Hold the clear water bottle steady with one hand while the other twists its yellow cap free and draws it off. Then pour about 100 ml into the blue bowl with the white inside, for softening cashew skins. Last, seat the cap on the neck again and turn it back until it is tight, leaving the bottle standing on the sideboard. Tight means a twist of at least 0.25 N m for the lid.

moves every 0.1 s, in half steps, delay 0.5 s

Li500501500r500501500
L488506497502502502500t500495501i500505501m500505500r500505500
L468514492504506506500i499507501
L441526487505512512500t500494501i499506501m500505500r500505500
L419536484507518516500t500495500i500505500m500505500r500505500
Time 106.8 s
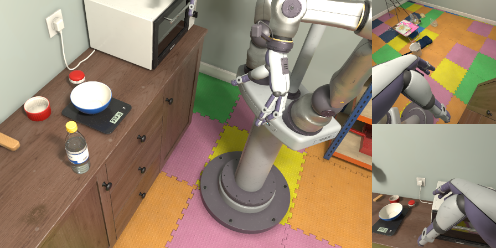C548 R507661536457582463418482554105t516488636i528615637m506616638r482616634 L556656411452587506448466578105t517512636i528385637m506384638r482384634

L407542483507522518500t500496500m500505500r500505500
L405544483507522520500t500494501i500502500m500502500
L405546483505522522500t500481501i499510501m500506500
L407548483505524524500t500501500i500500499m500501500
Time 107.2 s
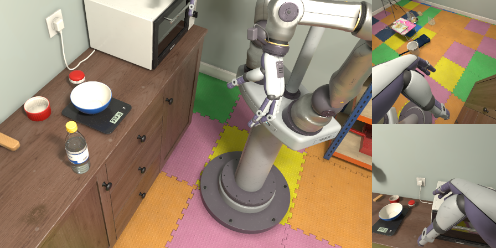C548 R507661536457582463418482554105t516488636i528615637m505616638r482616634 L552657410450586508450464579103t517508637i528390638m505388638r483388634

L407548485503524526500t500505499i500498499
L407548485501524526500
L407550487499524528500i500498500
L409552486499522530500
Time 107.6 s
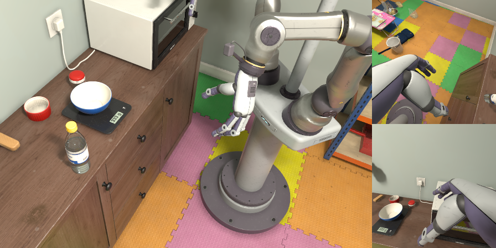C548 R507661536457582463418482554105t516488636i528615637m506616638r482616634 L530666407441578523470453583090t517501637i527395638m506393638r483394634

L411554488497522530500
L413554490495522530500
L418552492496520532500
L422552492496518534500
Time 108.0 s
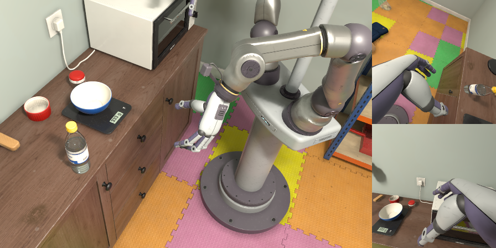C548 R507661536457582463418482554105t516488636i528615637m505616638r482616634 L509676404434566536495448585090t517502637i527395638m506394638r483394634

L426552494492516534500
L432550495490514535500
L436550497490512535500
L440548497490510535500
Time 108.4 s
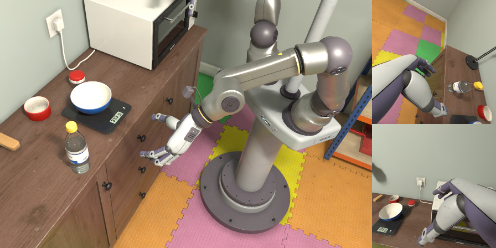C548 R507661536457582463418482554105t516488636i528615637m506616638r482616634 L490687403428551547521452585091t517502637i527395638m506394638r483394634

L444548501490508535500
L450548502488504537500
L456546504488502537500
L460546506486500535500
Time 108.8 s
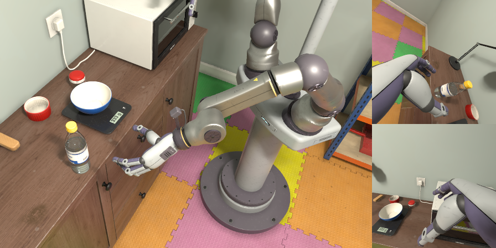C548 R507661536457582463418482554105t516488636i528615637m506616638r482616634 L474697402423536553542465584091t517502637i527395638m506394638r483394634

L458550508487498531500
L453558514489498527500
L457560516493498518500
L467550516
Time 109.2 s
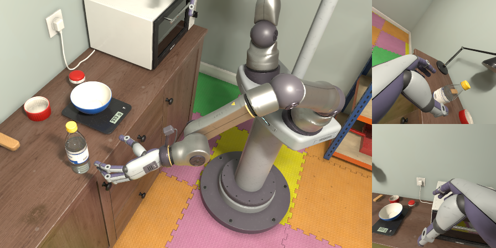C548 R507661536457582463418482554105t516488636i528615637m505616638r482616634 L463706402420522555552482583091t517502637i527395638m506394638r483394634

L479534511500500504500
hold
hold
L500500500
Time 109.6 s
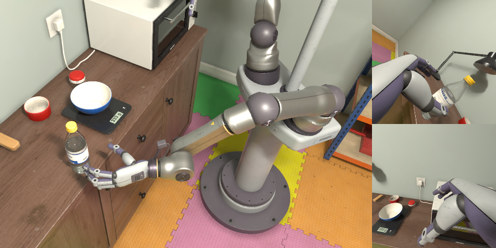C548 R507661536457582463418482554105t516488636i528615637m506616638r482616634 L452718405416508554554505584091t517502637i527395638m506394638r483394634

Li500501500m500501500
L496500504t500495500i499506500m500505500r500505500
L488498509
L473496519i499505500m500505500r500505500
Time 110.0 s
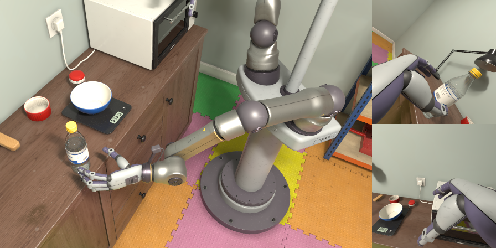C548 R507661536457582463418482554105t516488636i528615637m505616638r482616634 L449723406416505554554507584091t517502637i527395638m506394638r483394634

L459496528t500496500i499505500m500505500r500505500
L448498537t500496500i499505500m500505500r500505500
L440500541t500496500i499505500m500505500r500505500
L442502537t500496500i500505500m500505500r500505500
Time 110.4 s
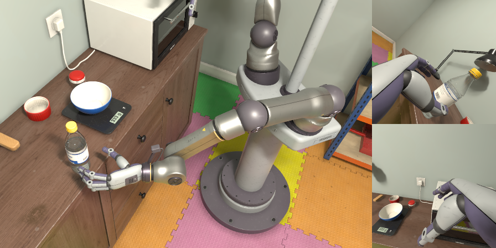C548 R507661536457582463418482554105t516488636i528615637m505616638r482616634 L448723407416505553554506584086t517500637i527398638m506397638r483396634

L448502533t500496500i500505500m500505500r500505500
L461502524t500496500i500505500m500505500r500505500
L479502515t500496500i500505500m500505500r500505500
L490502504500498500500t500496500i500505500m500505500r500505500
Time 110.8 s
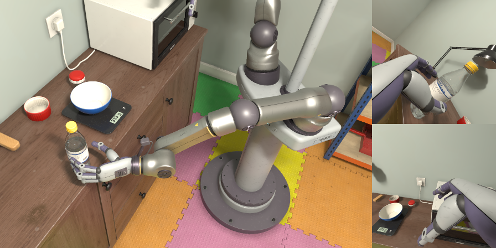C548 R507661536457582463418482554105t516488636i528615637m505616638r482616634 L438723413416505554554506584074t517495637i527404638m506403638r484402634

L496500502t500496500i500505500m500505500r500505500
Lt500496500i500505500m500505500r500505500
Lt500496500i500505500m500505500r500505500
Lt500496500i500505500m500505500r500505500
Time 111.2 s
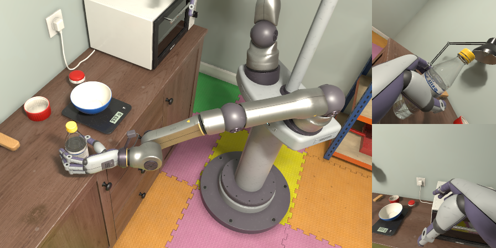C548 R507661536457582463418482554105t516488636i528615637m505616638r482616634 L428723420416505554554506584064t517490637i526410638m505409638r485408634

Lt500496500i500499500m500505500r500505500
Lt500495500i500499500m500505500r500505500
Lt500495500m500505500r500505500
Lt500495500m500505500r500502500
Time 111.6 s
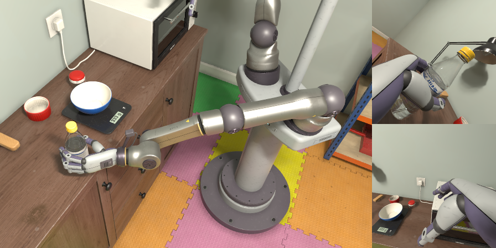C548 R507661536457582463418482554105t516488636i528615637m506616638r482616634 L428723420416505553554506584054t517486637i525416638m506415638r485414634

Lt500501500m500505500r500499500
Rr501486502 Lt500498500i500501500m500501500r500501500
Rr504457497 Lt500495499i500503499
Rr506431477
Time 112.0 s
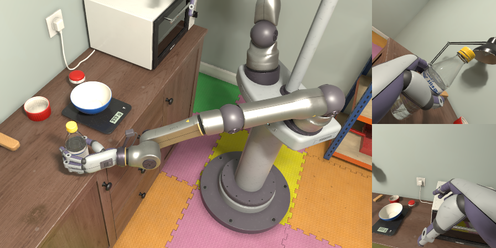C548 R507661536457582463418482554105t516488636i528615637m506616638r482616634 L428723420416505553554506584045t517481637i525417638m505422638r486420634

Rr505435461 Lt500494499i500502500m500501499
Rr503461462 Lt499496500m500502499r500502499
Rr501483475 Li500502500
Rr500494487
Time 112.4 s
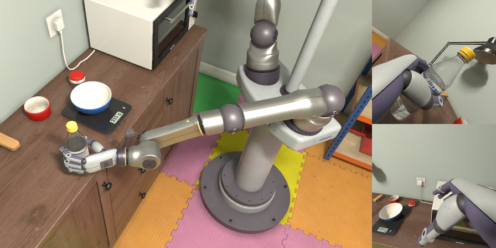C548 R507661536457582463418482554105t516488636i528615637m505616638r483613634 L428723420415505553553507584044t517481637i525417638m505425638r486420634

Lr500501500
Rt500502501i500499501m500498500 Lt501486498i500506499m500504499r500502500
R498500496t500507501i499493501m500493500 Lt502475494i499513498m500508498r500503499
R496502492502502498500t500512501i499489501m500488500 Lt502469491i499517496m500510496r500505499
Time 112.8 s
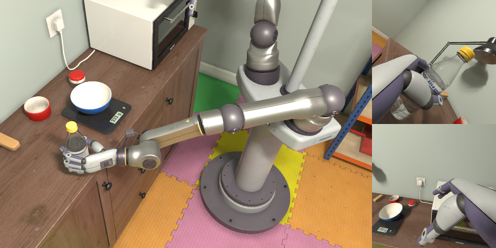C548 R507661536457582463418482554105t516488636i528615637m505616638r489537601 L428723420415505553553506584040t517478637i525418638m506424638r486421634

R496502490502502496500t500512501i499489500m500488500 Lt502472492r500506499
R495502488502502496500i499490499m500488500 Li499517496m500510496
R491504484504502496500i499490500m500488500 Lr500505499
R489504479506502494500t500503498i499489500m500488500 Lt501475493m500509497r500505499
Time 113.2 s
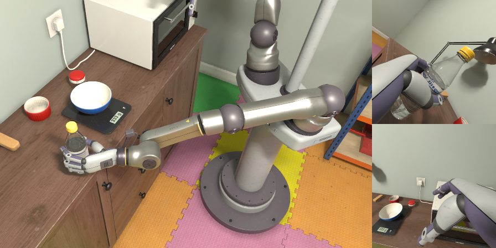C548 R507661536457582463418482554105t517488636i528615637m505615638r489531589 L428723420415505553553506584039t517478637i525419638m506425638r486421634

R487506473506504492500t500508499i499488500m500488500
R485506471506504490500t500510500i499490500m500495500
R482508469508504490500t500511500i500495500m500495500
R482506467508506490500t500502500
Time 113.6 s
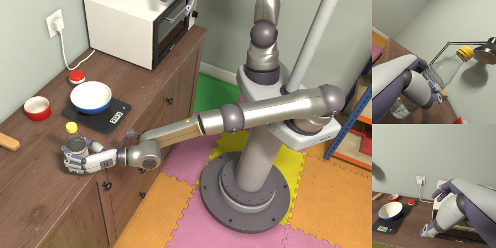C548 R506662534459584464418483555081t517502638i527600638m506600638r489531588 L428723420415505553553506584030t518472635i525423637m506428637r486424633

R482508463508506490500t501514499i499492499m500490498r500499497 L500496500
R480508461507506488500t500502500i500499500m500499500r500500499 L502492504
R478508461509506488500m500501500r500500501 L507480514500498500500
R478508461509506488500t499499500 L515468527500496500500
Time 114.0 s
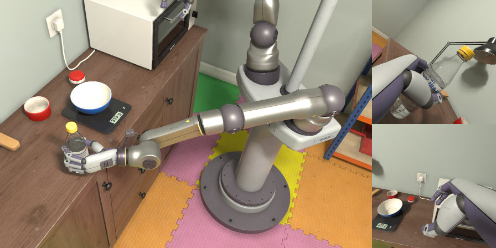C548 R503663528464588469419486556060t517510637i526586638m506588638r489531588 L428723420415505553553506584030t517472635i525423637m505428637r486424633

R480510461507506488500r500500501 L526458549500494500500
R480510461507506488500t500501500 L539460564500492500500
R480508463507506488500 L548460578498490500500
R480510461509506488500 L552468584498490498500
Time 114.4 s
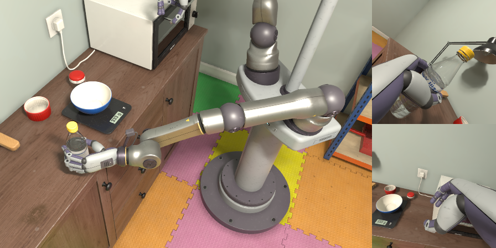C548 R499665521470593476420490559047t517519637i525582638m506582637r489530587 L428723420415506553553506584030t516472635i525424637m506428637r486424633

R480512465509506490500 L552472590500490498500
R482514467508506490500 L555478593500488500500
R485516471508506490500 L555482593500488500500
R485516471508504490500 L555486593500488500500t503475493i499514497r500506499
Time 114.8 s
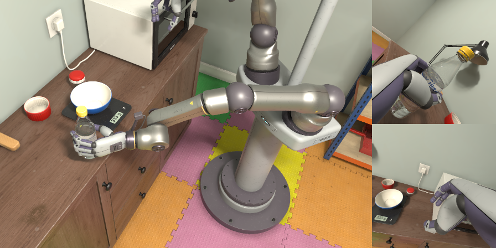C548 R495667512479596483422494562050t516518637i525584638m505585638r489531588 L435715432412505548548506587030t516472635i525424637m505428637r486424634

R485516475506504492500 L555490593500490500500
R487516481506504492500 L555494595500490500500
R491516482506504492500 L555498593500488500500
R491516484504504494500 L555502595500488500500
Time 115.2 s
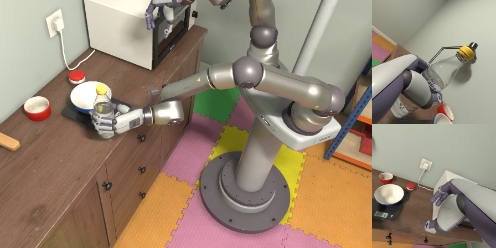C548 R492670505487599490425496566050t517518637i525584638m506585638r489531588 L447710451408505540540506591030t516472635i525424637m506428637r486424634

R493516486504502496500 L555508595500488500500
R494516490504502496500 L555514595500490500500
R496512492504502496500 L548518584500490500500
R496508494502502496500 L542520574500490500500
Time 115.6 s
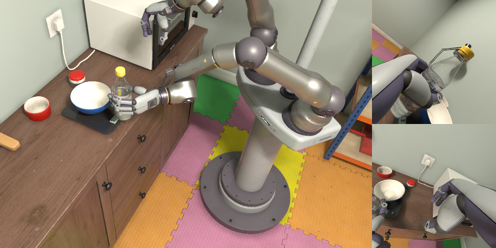C548 R489673500493600495426498568050t517518637i525584638m505585638r489531588 L458709467406505532533506594030t517472635i525423637m506428637r486424634

R498506494 L529516553
R498506496502500498500 L520512535500498500500
L509506518500498500500
L502500508
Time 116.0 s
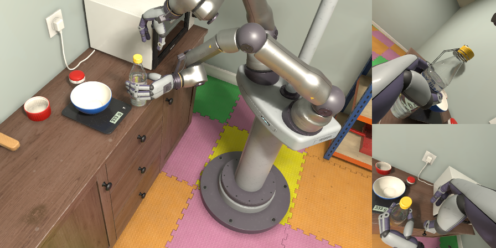C548 R488676498497600498428499569050t517518637i525584638m506585638r489531588 L470711487403505524524506597030t517472635i525423637m505428637r486425634

hold
hold
R496504500t500502500i500497500m500499500
R490510500t500505500i499494500m500495500 Lm500508498r500506498
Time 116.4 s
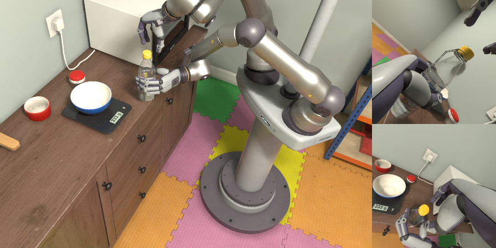C548 R487678497500600500428500570050t517518637i525584638m505585638r489531588 L477715499402506518519506598030t517473635i525424637m505428637r486425634

R484516501t500505500
R482522501t500505500i499494500m500495500
R484528501t500504500i499494500m500495500
R490528500t500504500i499494500m500495500
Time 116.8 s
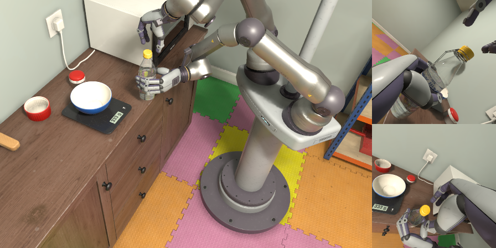C548 R487678497500600500428500570050t517518637i525584638m506585638r489531588 L477715499402505518518506598030t517473635i525424637m505428637r486425634

R496522500t500504500i499494500m500495500
R500516500t500505500i499494500m500495500
Rt500505500i499494500m500495500
Rt500505500i500498500m500495500
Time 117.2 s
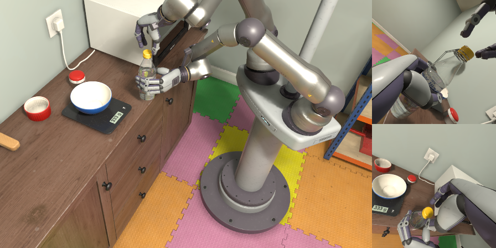C548 R484681497500600500428500570039t517523637i525578638m505580638r489531588 L477715499402505518518506598030t517473635i525424637m505428637r486425634

Rt500502499i500497499m500499500
Rt501518495i499490497m500493497r500499497
Rt503533488i499482493m500485493r500498495
Rt505543481i498476490m500480489
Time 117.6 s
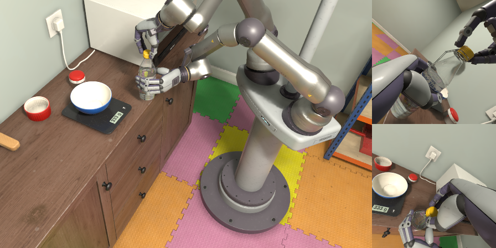C548 R483687497500600500428500570027t517528637i524570638m506573638r489531588 L477715499402505518518506598030t517473635i525424637m506428637r486425633

R500500500r500499495
Rt504542481m500479490r500499495 L500500500500500498500
Rr500499495
R500500500500490500500r500499495
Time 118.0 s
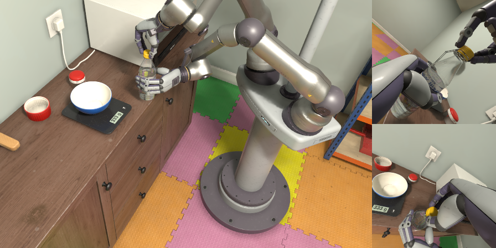C548 R483687497500600500428500570023t517530637i524568638m505571638r489530587 L477715499402505518518506598030t517473635i525424637m505428637r486425633

R500498500500478500500r500499495
R502498500500466500500r500499495
R502498498500456500500r500500495
R500498498498448500500
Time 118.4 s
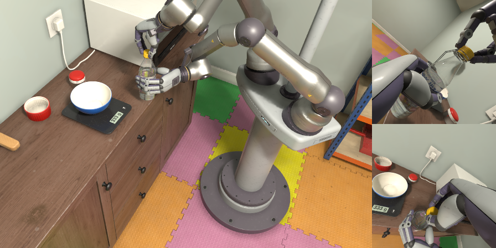C548 R483687497500600500428500570021t518531636i524567638m505570637r489528580 L477715499402505518518507598030t517472635i525424637m506429637r486425633

R500498498498442500500t498541481r500501497
R502498500500434500500
R502496500500426500500t491540481i498476490m500485492
R500496500500420500500
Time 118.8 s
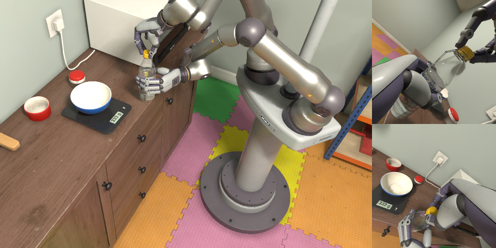C548 R483687497500600501416499555020t521531637i524567638m506569637r489527574 L477715499402506518518506598030t517473635i525424637m505429637r486425633

R500496498498418500500t484539482i498475490m500488493
R502496500498422500500t483536483i498478490m500486492
R502496502498430500500t494535483i498480492m500481491
R498496504500434500500t500525487 Lt506477494i500509497m500506497r500506498
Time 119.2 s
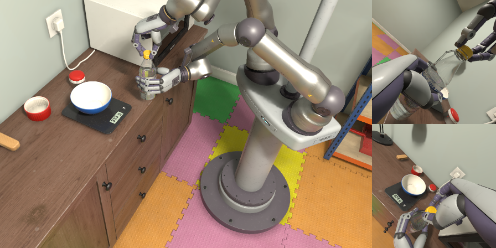C548 R483687497500600501402500519017t529532636i524568638m506565636r489528571 L477715499402506517518506598029t518472635i525424637m505429637r486426633

R498496504500436500500i498481492m500490496
R502502502500436498500t500521489i498478491m500495499
R502504502502432498500t500522488
R502502502502428498500i498477490 Lt507477494i500509498r500506498
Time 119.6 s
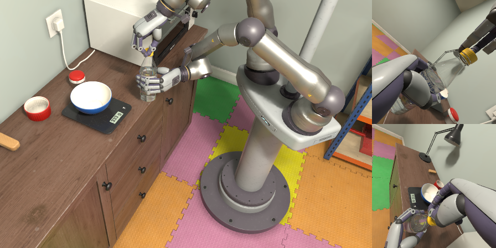C548 R484687496500600500410500456000t521550631i523559636m506559633r489528571 L477714500402506518518507598026t514471635i524427637m505430637r486425633

R502502502500422498500t500522487m500497498
R504502502500418498500
R504504502502414498500t501524487i498473489m500496499
R504504502502414498500
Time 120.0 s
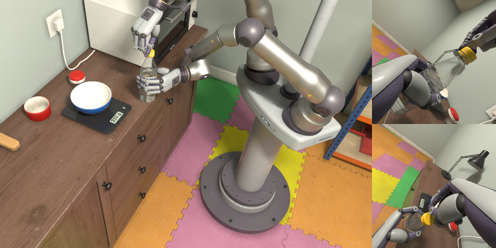C548 R484686496499600500442500419000t522553631i523562638m505550630r489528571 L477715500402506518518507598025t514471635i524427636m506430636r486425633

R502506502502432496500t496490506i499494499m500510509r500503518 Lt508477494i500509498r500506498
R502506504502466496500t496492505m500511509
R502506504t498503499i499486495m500506504r500502512
Rt501520490i498477491m500492495r500500498 Lt510477494i500509498r500505499
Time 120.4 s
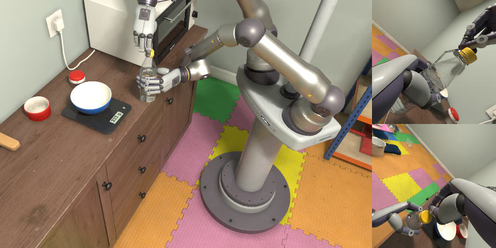C548 R484686497499600500488500401000t521555631i523562638m505547629r489528571 L477715500402506518518508598026t514471635i524427636m505430636r486425633

R500500500500500500500t503531481i498470487m500485490r500499495 L500498500500500500500
Rt503528482i498471487r500499495
Rt503527482i498472487m500491494r500499495
Rm500495497r500499495 L500498498i500511497r499505499
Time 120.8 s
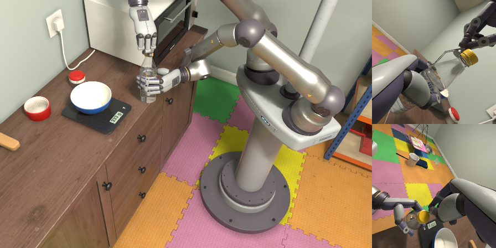C548 R484685496499600499534500406000t519553634i523563640m505552635r489530586 L477715500402506518518508598026t514471635i524427636m505430636r486424633

Rt503525482i498473487r500499495
Rt503524482i498474488r500499495 L500498498502500498500
R500496500502500498500t502515487i498481492m500502500r500500499
R500488500502502496500t499489499i500502500m500516505r500501506
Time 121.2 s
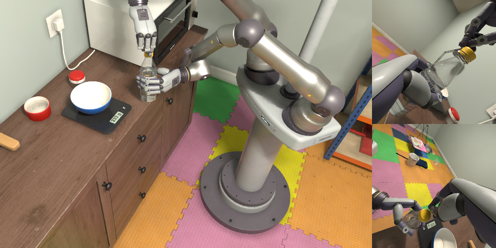C548 R484685496498600499534499406000t518557632i523563640m505543630r489529582 L477716500402506518518509598026t518470635i525426637m505430636r486426633

R500482500502510498500t497464504i502521502m500537509r500502510 Lt504478494i500511497r499505499
R500480502502520500500t497460505i502526502r500502510
R502480500500536500500i502521500m500524504r500502507 Lt501480495i500513497r499505499
R500482500500554500500t500487501m500512501r500501504
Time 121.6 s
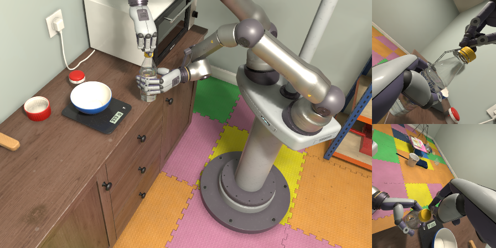C548 R484685496499600499534500406000t518557631i523562639m506542629r489528575 L477715500402506517518509598025t518470635i525426637m506430636r486426633

R500486502500572500500m500507500 L502498500502500500500
R500492502498586500500i500499499
R502496502498588502500t500501501
R502498500500582502500i500499499 L500498500502500498500
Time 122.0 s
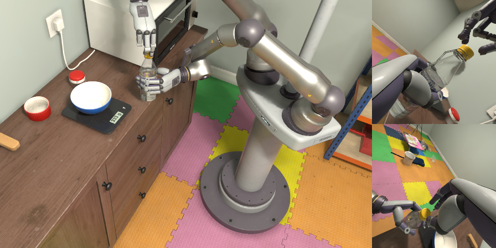C548 R484681496500600501523501403040t515523635i525583641m506576638r489530586 L477715500402506518518508598025t520469635i525425637m505430636r486427633

R502498500500578502500t501502501i500499499 Lt500479495i500512497r500505498
R502498500498574502500 L500498500502500500500
R502498498498572502500
R502500498500574502500 L500498498502500500500
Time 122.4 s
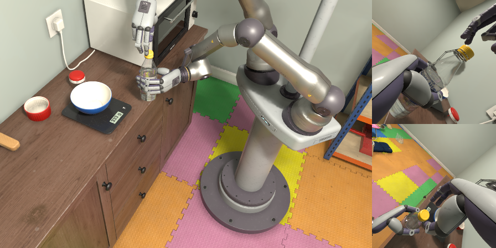C548 R484679497501600501468501405054t516516635i526587640m505585638r489531588 L477715500402505518518507598025t520470635i525425637m505430636r486427633

R500500500500578500500t500501501i500499500
R500500500500584500500 L502496500502500498500
R500502500500590500500
R500502500500594502500 L500498500502500500500
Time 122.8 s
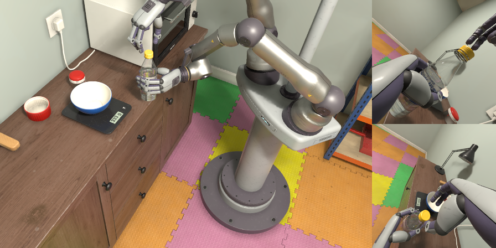C548 R484679497501600500421501438051t516517636i526586638m506585638r489531588 L477715500402505518518506598025t518470635i525425637m506430636r486426633

R500502500500596500500
R502500500502588500500 L500498498
R502502500502572498500
R502504502502550498500 L500498500t500480495i500512497m500505499r499505498
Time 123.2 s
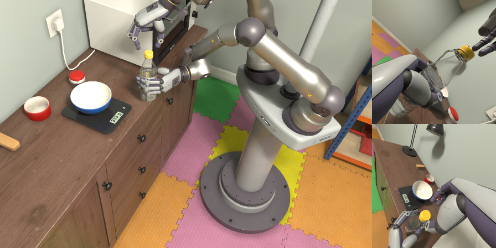C548 R484679497501600500400501494050t516518637i526585638m505585638r489531588 L478715499402505518518504598025t518470635i525425637m505430636r486426633

R502502502502526498500
R502500500500508500500
hold
hold
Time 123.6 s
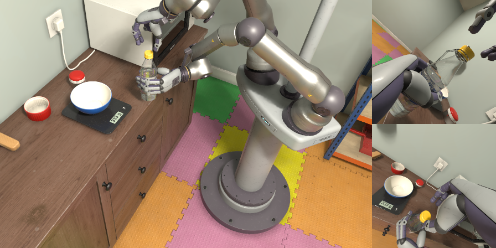C548 R484679498500600500414500551050t516518637i525585638m506585638r489531588 L477715499402505518518504598025t518470635i525425637m506430636r486426633

R500508498t500505500i499494500m500495500
R502518498i499493500
R504530498t500505500i499493500m500495500 Li500512497m500506498r499505499
R504534498t500505500i499492500m500495500
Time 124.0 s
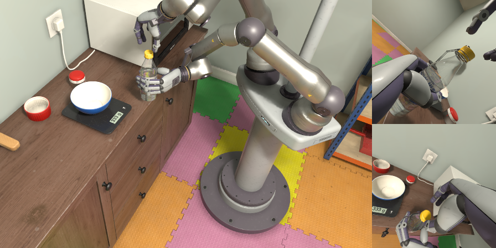C548 R484679498500600500429500570050t516518637i525585638m506585638r489531588 L477715499402505518518504598026t517470635i525425637m505430637r486426633

R502530500t500505500i499493500m500495500
R500520500t500505500i499492500m500495500
R500510500t500505500i499492500m500495500
Rt500506500i500497499m500495500 Li500512497r499506498
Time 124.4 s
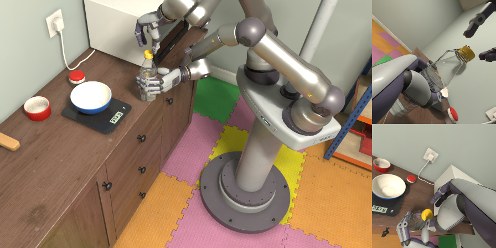C548 R484681498500600500429500570042t516522637i525580638m506581638r489531588 L477715499402505518518504598026t517470635i525425637m506430637r486426633

Rt500501500i500499499m500495500
Rm500495500
Rt501511497i499491498m500496498r500500499
Rt503529491i499484495m500490495r500499496
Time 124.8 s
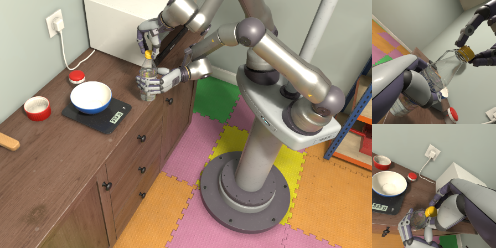C548 R485687497500600500429500570030t517527637i524571639m506575638r489531588 L477715499402505518518504598026t517470635i525425637m506430637r486425633

Rt504536487i498481494m500486493r500498495
Rr500499495
Ri498481493m500485493r500499495
Rt503534487m500484493r500499495
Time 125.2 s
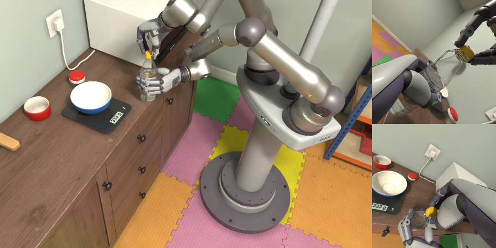C548 R485687497500600500429500570026t516527638i524570638m506570638r489531588 L477715499402505518518503598025t517470635i525425637m505430637r486425633

Rt503535486i498480492m500484492r500499495
R500500500500496500500t503536486m500483492r500499495
R500500500500490500500t503537485i498479492r500499495
R500500500500486500500r500499495
